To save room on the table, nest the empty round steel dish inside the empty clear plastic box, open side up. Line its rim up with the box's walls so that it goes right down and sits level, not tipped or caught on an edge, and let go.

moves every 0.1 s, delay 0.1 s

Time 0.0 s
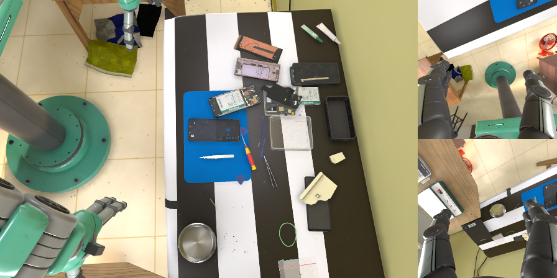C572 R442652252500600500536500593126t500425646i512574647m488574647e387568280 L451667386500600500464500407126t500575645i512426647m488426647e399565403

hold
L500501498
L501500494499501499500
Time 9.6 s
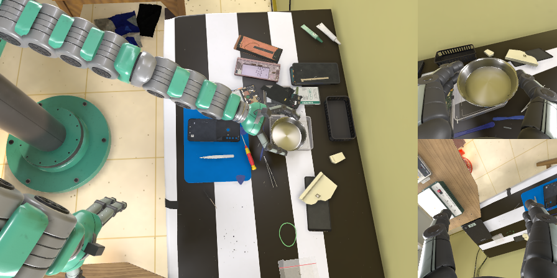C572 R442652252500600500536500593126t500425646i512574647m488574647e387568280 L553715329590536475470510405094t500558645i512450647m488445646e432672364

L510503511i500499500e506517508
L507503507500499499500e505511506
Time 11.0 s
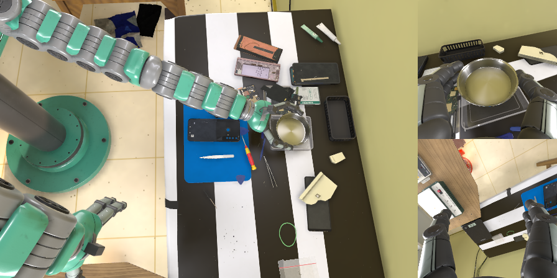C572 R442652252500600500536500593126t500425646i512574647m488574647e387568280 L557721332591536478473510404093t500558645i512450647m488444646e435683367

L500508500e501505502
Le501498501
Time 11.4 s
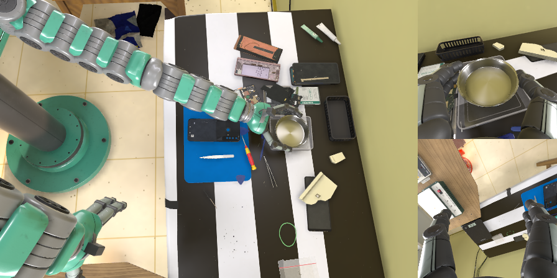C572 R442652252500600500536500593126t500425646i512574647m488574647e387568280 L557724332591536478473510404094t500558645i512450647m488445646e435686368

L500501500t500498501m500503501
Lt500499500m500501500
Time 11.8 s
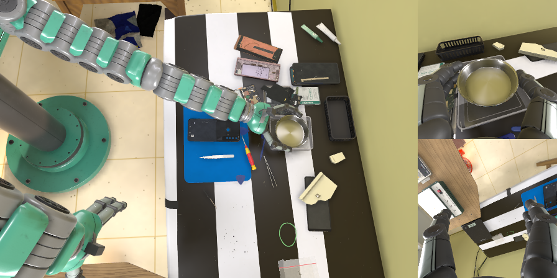C572 R442652252500600500536500593126t500425646i512574647m488574647e387568280 L557724332591536478473510404094t500559645i512450647m488444646e435686368

Lt500502500i500497500m500498500
Lt500503500i500496500m500497500
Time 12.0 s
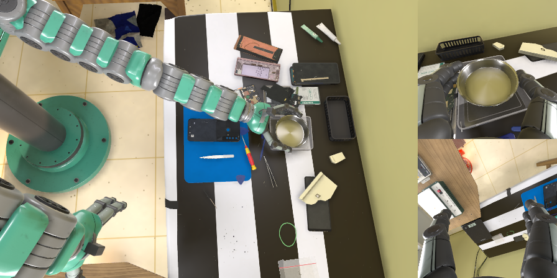C572 R442652252500600500536500593126t500425646i512574647m488574647e387568280 L557724332591536478473510404097t500560645i512449647m488443646e435686368

Lt500506500i500492500m500494500
Lt500504500i500492500m500496500
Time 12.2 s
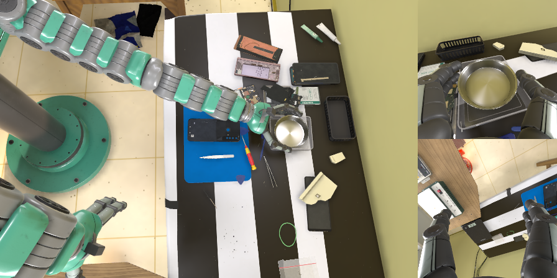C572 R442652252500600500536500593126t500425646i512574647m488574647e388568280 L557724332591536478473510404100t500561645i512447647m488441646e435686368

Lt500501500m500498500
Lt500498500m500501500
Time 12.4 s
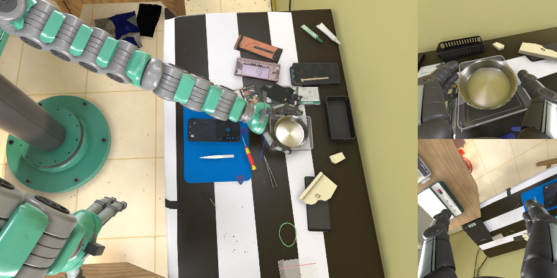C572 R442652252500600500536500593126t500425646i512574647m488574647e387568280 L557724332591536478473510404108t500564645i512441647m488438646e435686368

Lt500499500i500497499m500499500
L500498500t500503500i500495499m500496500
L500495500
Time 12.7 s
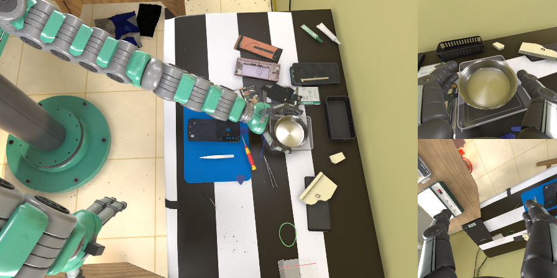C572 R442652252500600500536500593126t500425646i512574647m488574647e387568280 L557724332591536478473510404107t500563645i512439647m488438646e435686368

L499492501i500497500
L497489502
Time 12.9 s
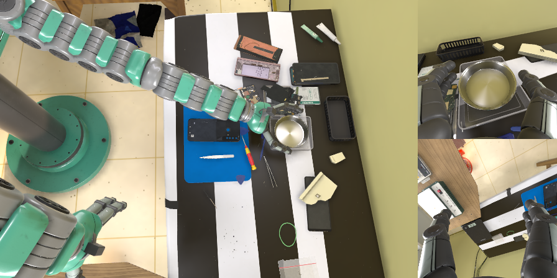C572 R442652252500600500536500593126t500425646i512574647m488574647e387568280 L557723332591536478472510404113t500566645i512436646m488435646e435685368

L491481504
L483474506
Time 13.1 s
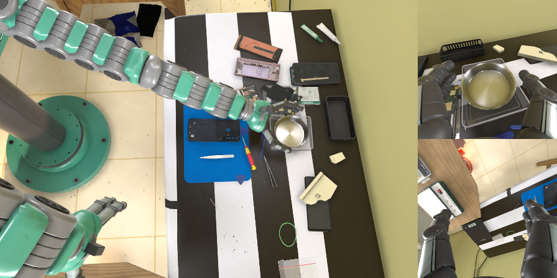C572 R442652252500600500536500593126t500425646i512574647m488574647e387568279 L556720332591536478472510404114t500566645i512435646m488435646e435681367

L475473510
L470474513
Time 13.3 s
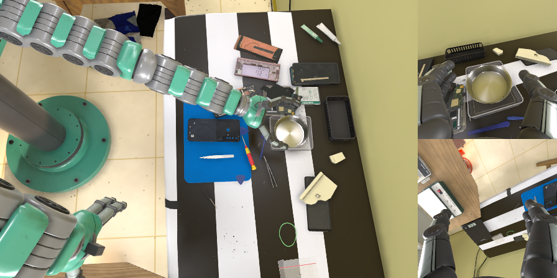C572 R442652252500600500536500593126t500425646i512574647m488574647e387568279 L552714334591535477472510404114t500566645i512435646m488435646e432670365

L466477515
L465480515
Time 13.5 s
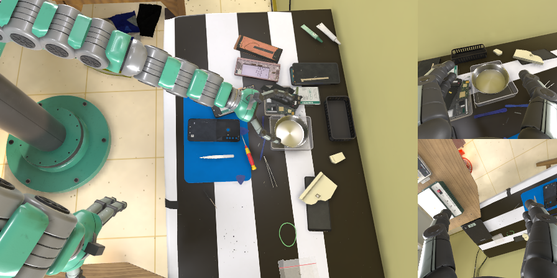C572 R442652252500600500536500593126t500425646i512574647m488574647e388568279 L545709337591535477472510404114t500566645i512435646m488435646e427660365

L471487513
L481491508
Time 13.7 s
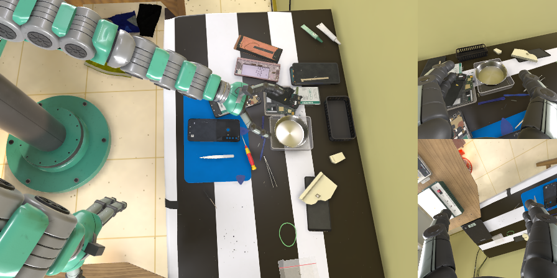C572 R442652252500600500536500593126t500425646i512574647m488574647e388568279 L537705340591536477472510404114t500566645i512435646m488435646e420653366

L491496505
hold
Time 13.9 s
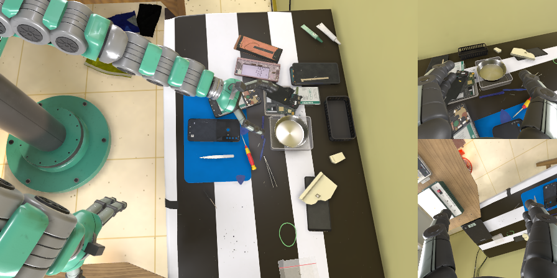C572 R442652252500600500536500593126t500425646i512574647m488574647e388568279 L534704341591536477472510404114t500566645i512435646m488435646e416649368

hold
L500499500
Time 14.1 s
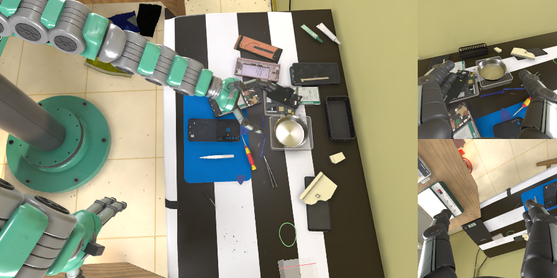C572 R442652251500600500536500593126t500425646i512574647m488574647e387568279 L533704341591536477472510404114t500566645i512435646m488435646e416649368

hold
hold
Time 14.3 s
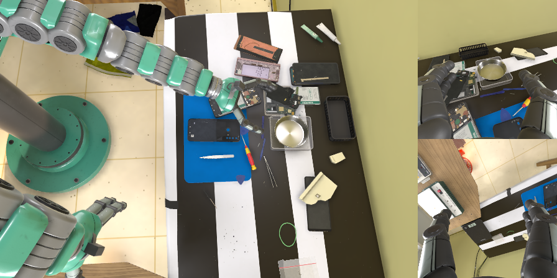C572 R442652252500600500536500593126t500425646i512574647m488574647e387568279 L533704341591536478472510404114t500566645i512435646m488435646e415649368

hold
hold
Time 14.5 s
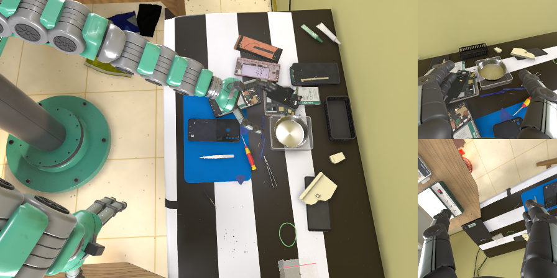C572 R442652252500600500536500593126t500425646i512574647m488574647e387568279 L533704341591536478472510404114t500566645i512435646m488435646e415649368

hold
hold
